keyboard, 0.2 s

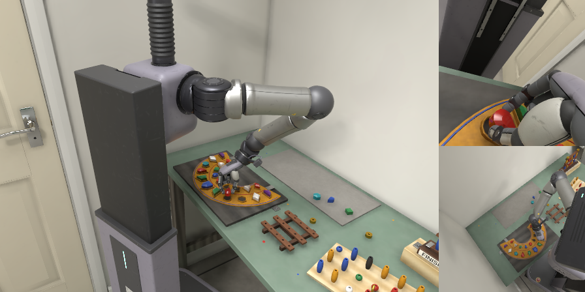R 38 713 958, 2 96 -26, -100 1 -1, 10, tips 13 23 104, 14 54 105, 6 37 53, -8 36 47. Base. Camera 1527, 1 49 87, 100 -1 0

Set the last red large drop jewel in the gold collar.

> x10
